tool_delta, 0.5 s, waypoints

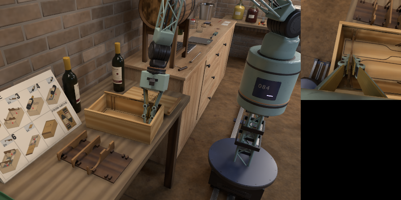R 12 686 938, -12 94 -32, -94 0 35, 7. Camera 730, 2 52 86, 100 -3 0

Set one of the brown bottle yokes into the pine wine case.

R500500501500499500512
